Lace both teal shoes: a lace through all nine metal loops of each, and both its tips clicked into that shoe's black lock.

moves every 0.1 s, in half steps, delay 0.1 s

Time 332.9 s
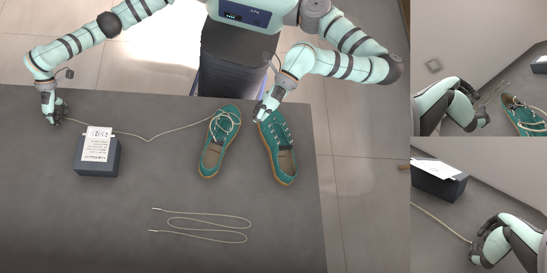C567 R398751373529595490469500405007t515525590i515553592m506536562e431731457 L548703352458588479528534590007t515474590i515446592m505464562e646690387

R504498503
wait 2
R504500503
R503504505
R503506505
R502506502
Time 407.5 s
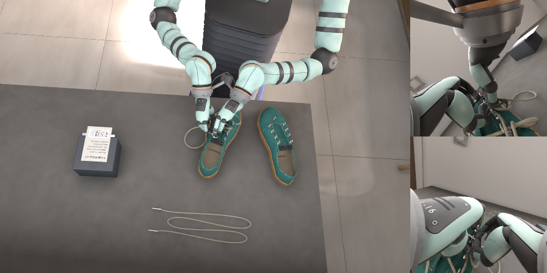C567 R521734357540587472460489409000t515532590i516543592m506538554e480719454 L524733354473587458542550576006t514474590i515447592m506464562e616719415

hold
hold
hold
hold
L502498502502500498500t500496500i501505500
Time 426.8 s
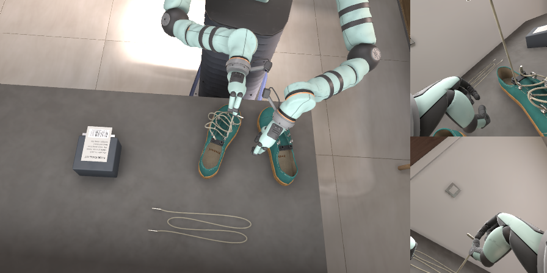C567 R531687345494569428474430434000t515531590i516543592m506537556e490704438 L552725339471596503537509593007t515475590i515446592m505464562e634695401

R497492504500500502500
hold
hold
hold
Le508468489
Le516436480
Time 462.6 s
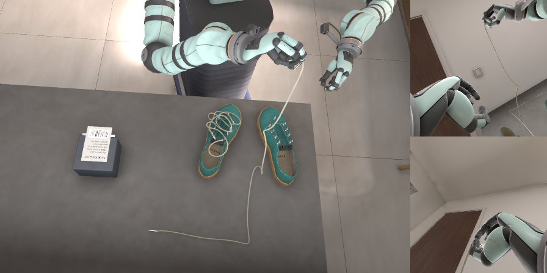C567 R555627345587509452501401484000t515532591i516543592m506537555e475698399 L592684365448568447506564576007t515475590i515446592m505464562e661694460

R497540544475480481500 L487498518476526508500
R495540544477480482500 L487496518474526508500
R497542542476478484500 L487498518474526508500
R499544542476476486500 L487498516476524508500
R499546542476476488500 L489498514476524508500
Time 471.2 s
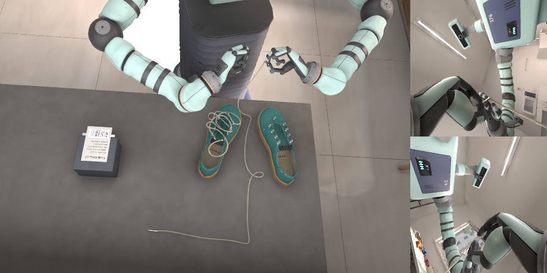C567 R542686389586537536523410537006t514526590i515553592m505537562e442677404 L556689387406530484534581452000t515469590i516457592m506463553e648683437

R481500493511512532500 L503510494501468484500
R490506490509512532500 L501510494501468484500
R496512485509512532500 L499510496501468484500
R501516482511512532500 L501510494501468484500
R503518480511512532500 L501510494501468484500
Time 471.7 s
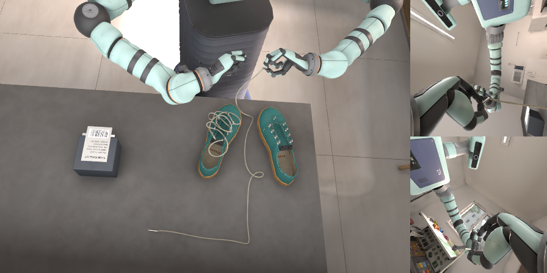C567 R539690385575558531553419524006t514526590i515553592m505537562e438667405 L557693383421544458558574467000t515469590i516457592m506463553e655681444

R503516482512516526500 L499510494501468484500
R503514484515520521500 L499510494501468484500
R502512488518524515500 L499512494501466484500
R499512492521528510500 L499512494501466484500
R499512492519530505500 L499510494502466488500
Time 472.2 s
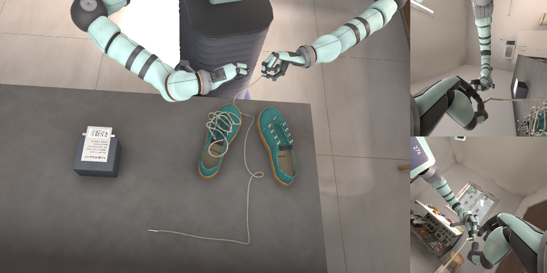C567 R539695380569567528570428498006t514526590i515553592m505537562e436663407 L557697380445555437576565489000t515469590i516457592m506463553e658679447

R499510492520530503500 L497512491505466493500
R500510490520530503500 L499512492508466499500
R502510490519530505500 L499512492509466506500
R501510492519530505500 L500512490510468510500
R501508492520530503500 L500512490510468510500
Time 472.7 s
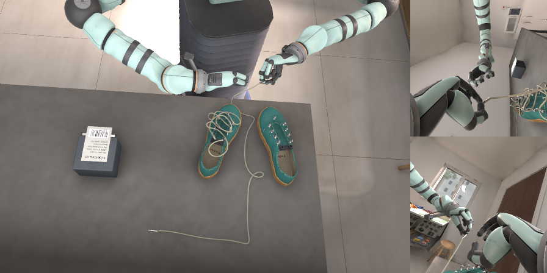C567 R540698377573565521568434468006t514526590i515553592m505537562e433665409 L557701377464560428575564516000t515469590i516457592m506463553e656687447

R501508492520528503500 L499512492509466510500
R499510492519528505500 L499512492509466510500
R501510492519530505500 L500512490510466510500
R501510492519530505500 L500510490510466510500
R501510492520530503500 L500510490509466510500
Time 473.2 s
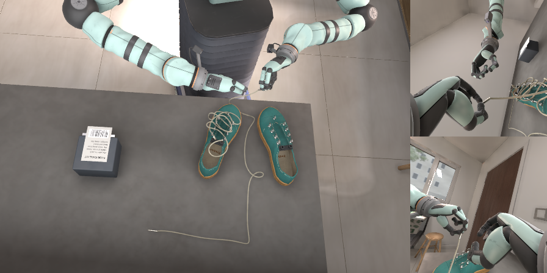C567 R540702374575565512556448436006t514526590i515553592m505537562e430669413 L558705374483565426557568547000t515469590i516457592m506463553e645706448

R501510492520530503500 L500512490509466510500
R501510492519528505500 L500512490510466510500
R501510492519528505500 L500512488510466510500
R503510492519530505500 L500512488509466510500
R502508490519530505500 L500512490509466510500
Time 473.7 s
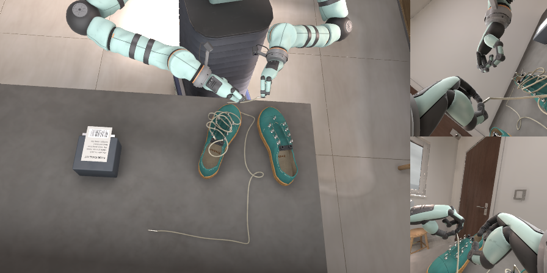C567 R540706370574567504537465414006t514526590i515553592m505537562e430678414 L558710370499572430532566568000t515469590i516457592m506463553e629719448

R501508492520530503500 L500510490511468508500e436528497
R503510492520530503500 L500510490509470508500e440520496
R503510492519530505500 L499504494505480505500
R505508493517526505500
R513506496511516504500 Lt500496498i501505497m500499500
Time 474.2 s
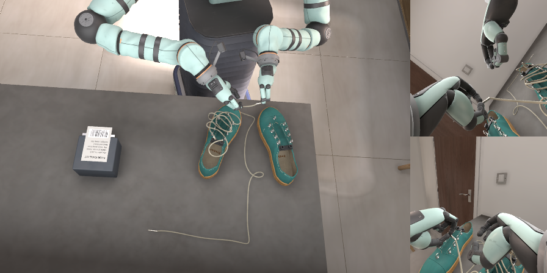C567 R540709367572569497513483402006t514526590i515553592m505537562e434684411 L558713368509577436513562577000t515468590i516457592m506463553e616725448

R524504502 Lt500498499i501503498
R534504506 Lm500500501
R540506505
R535506506 Lm500501502
R528504505
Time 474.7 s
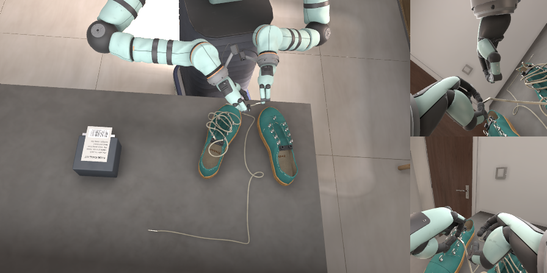C567 R548712368571570497510485402006t514526590i515553592m505537562e442689407 L558713368509577436514562577000t515468590i517457592m506463554e616725448

R515502505
hold
hold
R500496502
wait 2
L504498503
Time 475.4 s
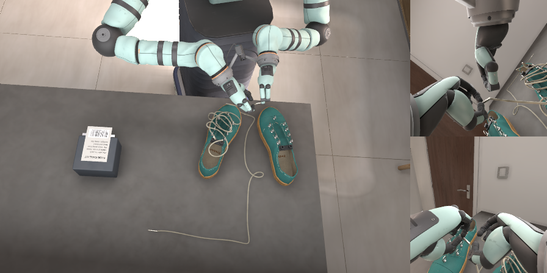C567 R550712368571570497510485402006t514526590i515553592m505537562e444690407 L558713368509577436514562577000t515468590i517457592m506463555e616725448

hold
hold
hold
R511502504508510503500 L502496500
R522506504515516505500
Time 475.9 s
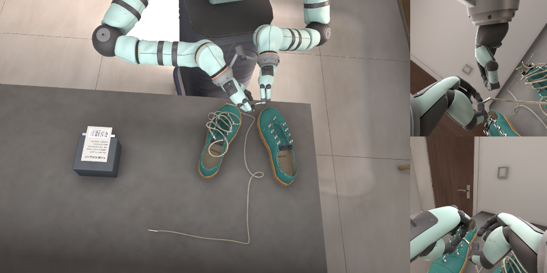C567 R551713368571571497508488401006t514526590i515553592m505537562e445691406 L559713368509577436514562577000t515468590i517457592m506463555e617725448

R526510502513514504500
R522512504510510504500t500502500i500497500
R513506504506504501500t500504500i500495500
R506498503504500501500 L499498504
R500496502t500503500i501495500
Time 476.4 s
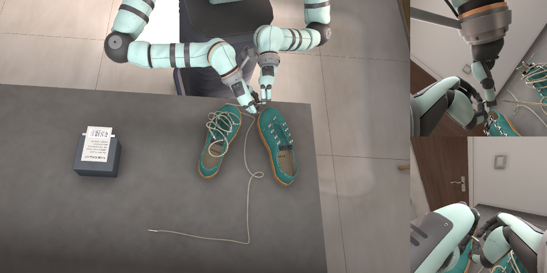C567 R555716368569573498501497400002t514529590i515549592m505537562e452693403 L559713368509577436514562577000t515468590i517457592m506463555e617725448

Rt500502500i501495500
Rt500498500i501495500
Rt500499500i500499500 L502496502
Rt500502498i500499498m500500499
Rt501507497i501495497m500500497
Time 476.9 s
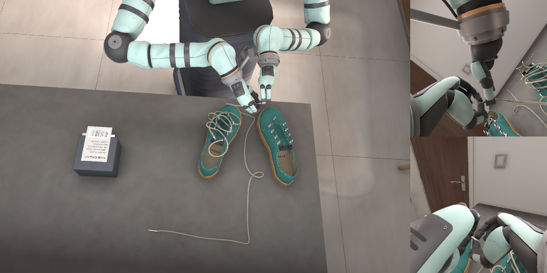C567 R555716368568573498501497400000t515529590i516545591m505537562e452693403 L559713368509577436514562577000t515469590i517457592m506463555e617725448

Rt501509496i501493496
Rt501506498i501495498m500500497
Rt501507498i501494497m500500497
Rt501507497
Rm500500497 Li500504497
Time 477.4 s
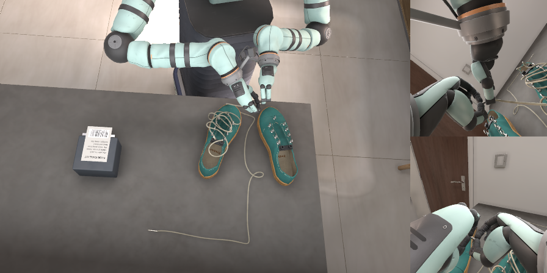C567 R555716368568573498501497400000t515532590i516543591m505537557e452693403 L559713368509577436514562577000t515469590i517457592m506463555e617725448

Rt501508496i501493496
Rt501507497i501494497m500500498 Li500502499
Rt501506497m500500498 L502496502502498500500t500499500i501500500
Rm500500498 L500498502504498501500t500501500i500499500
Ri501495497 Lt500502500i500498500
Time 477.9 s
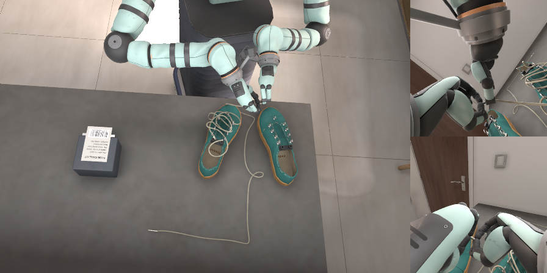C567 R555715368568573498501497400000t515531590i516543592m505537554e452693403 L559713368509577437513562578000t514469590i516457592m506463555e616725448

Rt501506497m500501499 L503492507t500503500i500498500
L508482512t500503500i500497500
L518484515497502504500t500506501i499491500m500500503
L530502517494508509500t500504500m500500505
R504504503498500502500 L538518515493514515500t500502500m500500505
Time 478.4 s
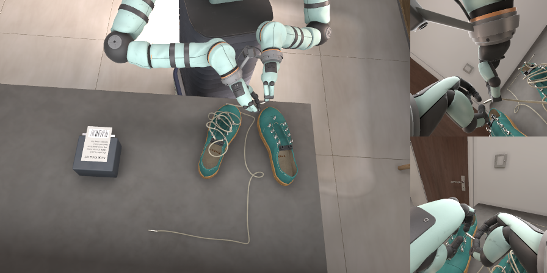C567 R555716368569573498501497400000t515531590i517543592m505538553e452693403 L561711370506577437513562577005t514474591i516450592m506463556e617725449

R505518505495504507500 L540530513491516519500m500500504e582492544
R507532507490508512500 L539538511491518519500m500500503
R513546508483508517500 L537542506491518519500
R517554507481510519500 L536544504490518521500
R523552508480512521500 L532544501491518519500
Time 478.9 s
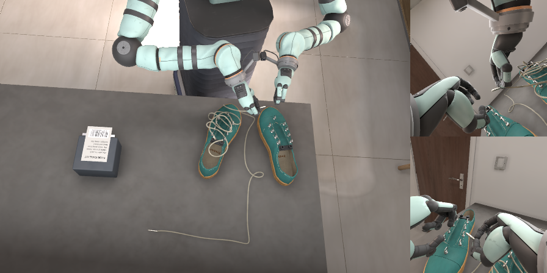C567 R558726369559580486496485401000t515531590i517543592m505538553e459701404 L572722372481570431513571569007t514475590i515446592m506463562e639724465

R529548507480512521500 L531544499491516519500
R535544506480512521500e568534504 L531544499491516519500
R538536504481510519500 L524540500493514515500
R534524504485508514500 L518530499494510511500
R522512502492506509500 L512518500497508508500
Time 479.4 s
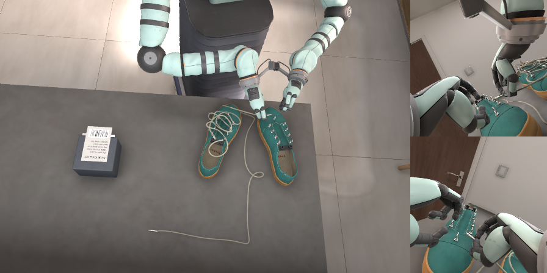C567 R566738369541585466490468406000t515531590i517543591m505538553e476710406 L579734371462561430510578562007t514475590i515446592m506463562e640728476

R508504501
hold
R498498502498500500500
hold
R500496502
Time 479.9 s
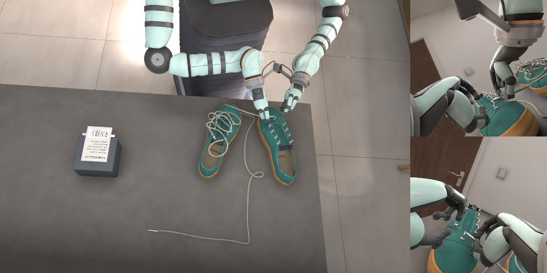C567 R568739369539585464490466407000t515531590i517543592m505538553e478711407 L580735371460560431511578562007t514475590i515446592m506463562e640728477

hold
hold
L496498501
hold
L498496502
hold
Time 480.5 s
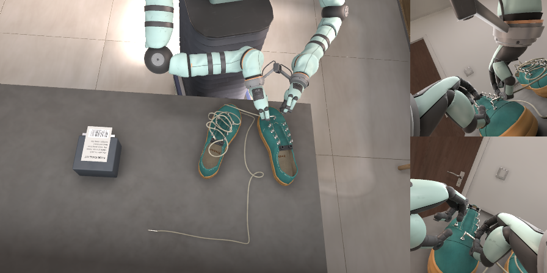C567 R568739369539585464490466407000t515531590i517543592m505538553e478711407 L579735371460560431510578562007t514475590i515446592m506463562e640728477

hold
R498502502501502506500
R496506501502506511500
hold
R500498502500500502500
R508496501
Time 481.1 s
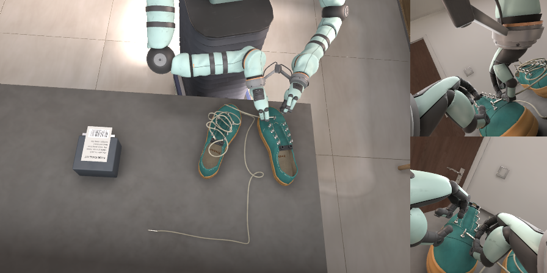C567 R567740369534587464489466407000t515531590i517543592m505538553e480712407 L579735371460560431510578562007t514475590i515446592m506463562e640728477

R516494501
R518492501
R518492501e521494495
R510494500e513492494
R502496502
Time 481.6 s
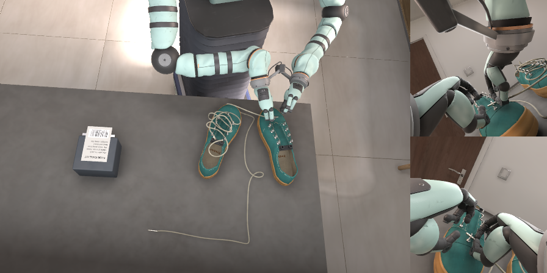C567 R572739368534587464489466407000t515531590i517543592m505538553e484711406 L579735371460560431510578562007t514475590i515446592m506463562e640728477

hold
hold
hold
hold
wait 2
L494498497511496496500
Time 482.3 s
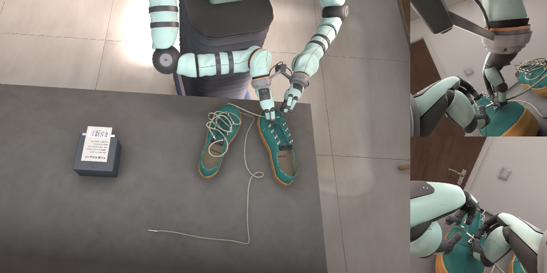C567 R572739369534587464489466407000t515531590i517543592m505538553e484711407 L579735371460560431510578562007t514475590i515446592m506463562e640728477

L489500492524492492500
L490502490530492491500e537444435
L489502492530492489500
L491508490522494490500
L491510490515498494500
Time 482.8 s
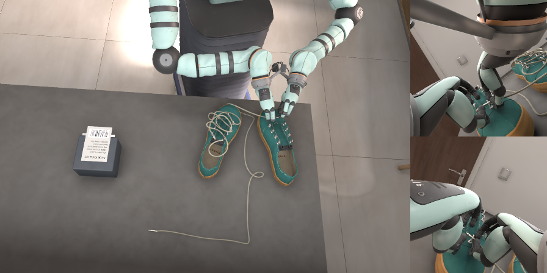C567 R572739368534587464489466407000t515531590i517543592m505538553e484711407 L577737369470577444511561579007t514475590i515446592m506463562e646717463

L493504495509498497500
hold
hold
Lt501498500i500503500
L498498502502500500500t500496500i500506500
L498498502504500501500t500496500
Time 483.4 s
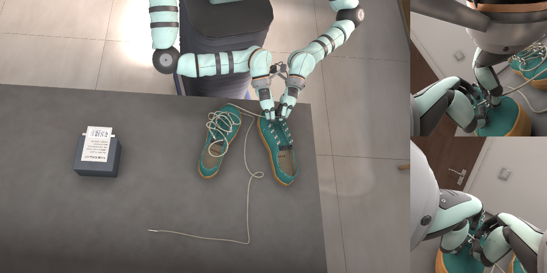C567 R572739369534587464489466407000t515531590i517543592m505538553e484711407 L576738368471580447511557581006t515474590i515448592m506463562e646716461

Li500506499
L500496502t500498500i501506499
Lt500498500
Lt500497500i500504500
Lt500496500i500502500
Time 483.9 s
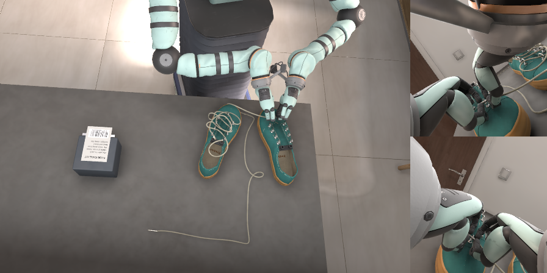C567 R572739369534587464489466407000t515531590i517543592m505538553e484711407 L576738368471581449511556582000t514470591i516456592m506463562e646716461

Lt500498499i500502499
Lt501497497i501504497m500500498
Rt500505498 Li501503497m500500497
R500496502502500500500t500503498i500499498m500499502 Lt501496498i501504498
R500496502504500501500t500498500i499505500m500498506 Lm500500497
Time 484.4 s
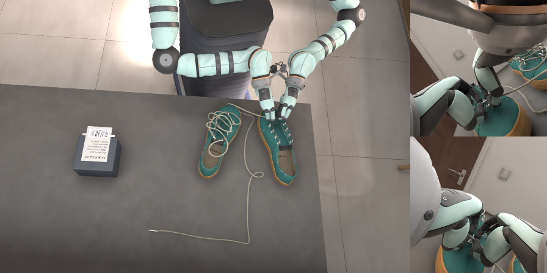C567 R572739369534587464489466407000t515531590i517543592m505538553e484711407 L576738368471581449511556582000t515469590i516457591m506463560e646716461

Rt500494501i499509500m500500506 Lt500495498i500505497
R498496502i498509501m500500505 Lt500495498i501506497m500500497
R495488503t500496500m500500504 Lt501494497i502506496
R495480507500500498500 L500496502t500495498i501505497m500500497
R501476506504498490500 L512494502t500496498i499504497
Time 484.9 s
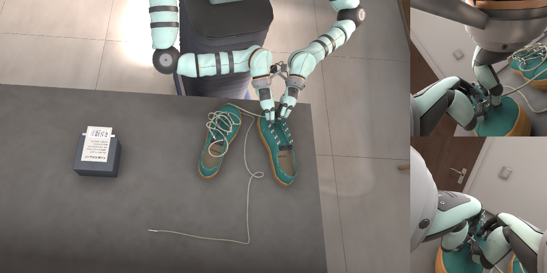C567 R571738369534588466490468406006t515526591i515553592m505537561e484711407 L577738368471581449511556582000t515469590i519457592m506463556e646716461

R510474504505498483500m500500501 L526490502498500498500t501495498i498505497
R518478503506496479500 L530482501493500493500t501497499i499503498m500499499
R520482499506496477500e497490491 L528478501486502485500t501497499i500503499
R519484497506496479500e497490491 L524476500483502481500t501496498i500503498
R514488498503498484500e499494496 L518478501483502481500t501495498i501504498
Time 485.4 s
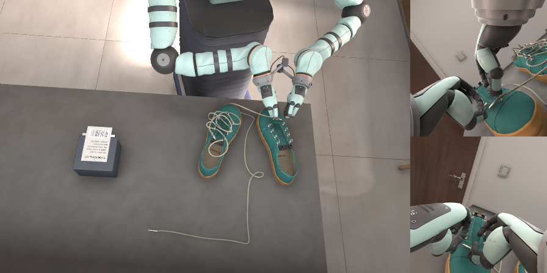C567 R576733369550582472487474404006t515526590i515553592m505537562e483710405 L584735368476579443516561578000t514467590i516459591m506462554e651713463

R506492501502498490500e500496498 L508486501490502488500t501494497i501505497
R502494502 Lt501494497m500500499
R500496502500500500500 L500496502t501493496i500506496
Lt501494497i500504497m500500498
Lt501498499i499501499m500500499
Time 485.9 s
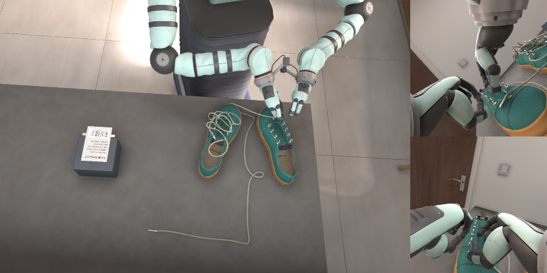C567 R578732369555579473487476404006t515526590i515553592m505537562e483710405 L586733368481577439521564574000t514467590i518459591m506462553e652712464

Lt500499500i499500500m500500502
Lm500501503
Lm500501504
Lt501499499
hold
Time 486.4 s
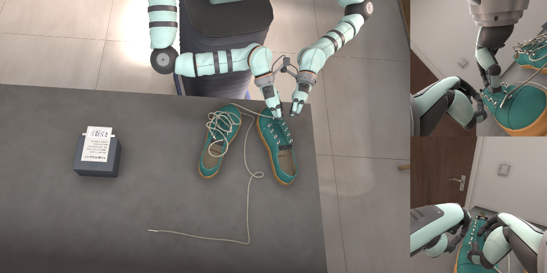C567 R578732369554579473487476404006t515526590i515553592m505537562e483710405 L586733368481577439521564574000t514467590i516458591m506463556e652712464

hold
R486496500501496504500 L495496503507504507500m500500501
R472494497500490510500 L493496505514508513500t500500499i500499500m500500502
R464490496502486514500 L493498505518510515500t500503500i499494500m500500504
R458490495503484517500 L493502505519512517500t500504500i499491500m499500505
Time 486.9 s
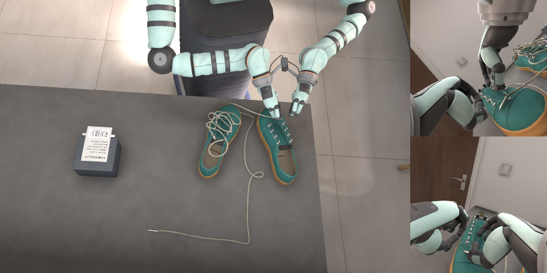C567 R574731369551582476493476403006t515526590i515553592m505537562e478707403 L585733368474579445520560577000t514468590i516457591m506463558e654708462

R458490495503484517500e458462483 L493506507521512520500t500504501
R460490495501484516500e462460483 L493506507521512520500m500500502
R465492494502486514500e467466488 L493504507521512518500
R472494497502490513500e475474492 L495504505520510516500
R484494499 L495500503510506510500
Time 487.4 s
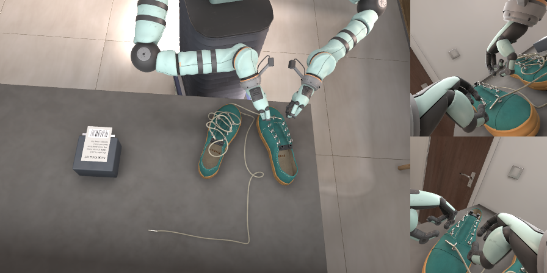C567 R564730367542590484510478403006t515526590i515553592m505537562e468698400 L583735370455582465519548586003t514472591i515449591m505463562e658698458

R494496501502498502500 Lt500499500i499501500
hold
Li500501500
L498498502502500500500
L492506499506498499500
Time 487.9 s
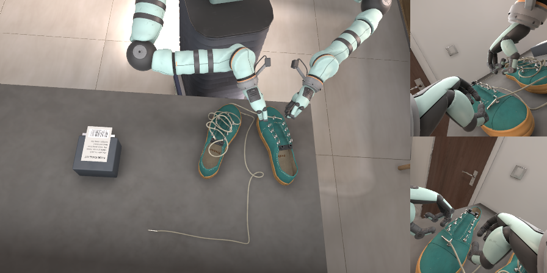C567 R562730367540591486512479403006t515526590i515553592m505537562e467697400 L582735370452581468519546587002t514471591i515449591m505463562e658697457

L487512496508496499500
L485514493508494499500
L487514494506496499500
L489512496504498499500
L492512497
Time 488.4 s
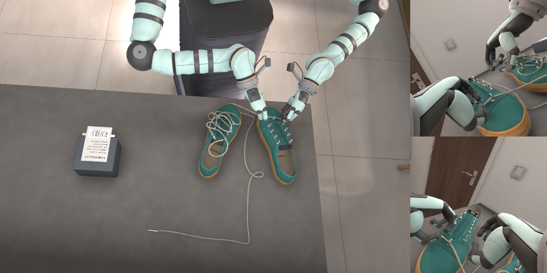C567 R562730367540591486512479403006t515526590i515553592m505537562e467697400 L579739369453584472517540590002t514471591i515450591m505463562e655699453

hold
hold
hold
L498500502t500498500i500502501
Lt500496500i500504501
Lt500496500i500505500
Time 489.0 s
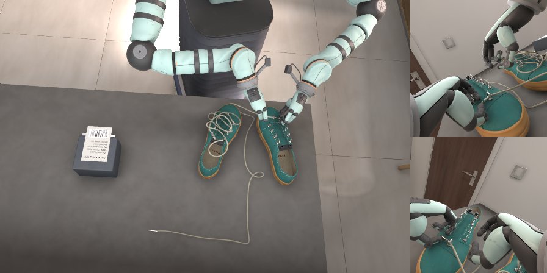C567 R562730367540591486512479403006t515526590i515553592m505537562e467697400 L579741368453584472516539591000t514470591i515451592m506463562e654699453

Lt500496500i501506499
Lt500496500i501506499
Lt500496500
Lt500500499i500502499
L498502502t501498497i501504497m500500499
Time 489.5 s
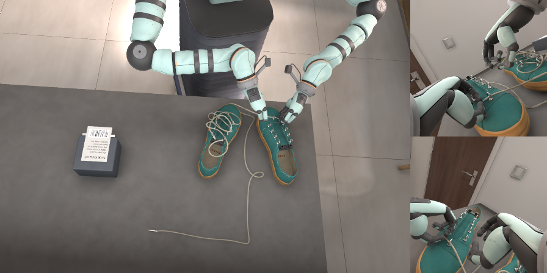C567 R562730367540591486512479403006t515526590i515553592m505537562e467697400 L579741368453584472516539591000t514466591i516454593m506464562e654699453

Lt501497497m500500497
hold
Lt500495498i500505498m500500497
Lm500500497
L497498504
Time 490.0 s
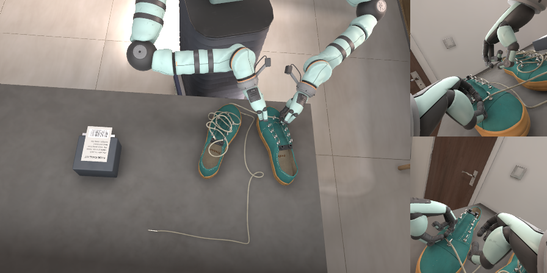C567 R562730367540591486512479403006t515526590i515553592m505537562e467697400 L579741368453584472516539591000t514467590i516455592m506463559e654699453

L499494504
L501488506t501496498m499500497
L507486507i501505497
L513486506t501497498i501504498m500500498
L511490506t501498498i501503498
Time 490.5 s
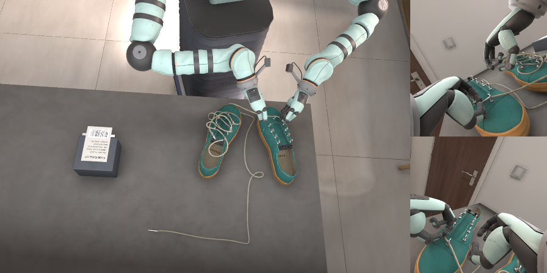C567 R562730367540591486512479403006t515526590i515553592m505537562e467697400 L580739369453584472516539591000t514467591i516455592m505463555e656697454

Lm500500501
hold
hold
hold
R506498503498502498500 L500492502491494494500t500497499e497514506
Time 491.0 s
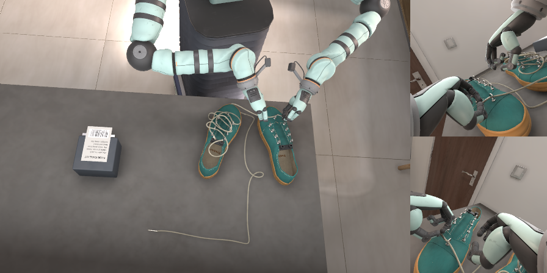C567 R562730367540591486512479403006t515526590i515553592m505537562e467697400 L581738369453584472516539591000t515467590i516455592m505463556e656697454

R515498505499506496500 L506488503484488487500e493532517
R525500506499510494500 L508486501480486484500e488540522
R531502507497512491500 L510486502479486482500t501496498
R537502508495514491500 L508488501479484482500i500503498m500500499
R539502509495514491500 L508488501480484484500
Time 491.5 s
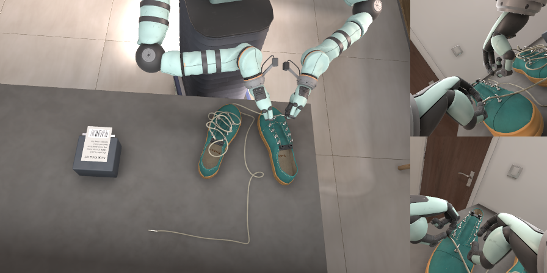C567 R570731368544588480501477403006t515526590i515553592m505537562e476703401 L584736369470583453512552584000t515467590i516455592m505463556e653707460

R537502508498514489500 L508490501480484484500
R531502507497512491500 L508492501479484482500
R523500506497510493500e530510505 L506492501481486483500
R515498505499506496500 L504492501482488485500
R508498503 L502496500489492492500
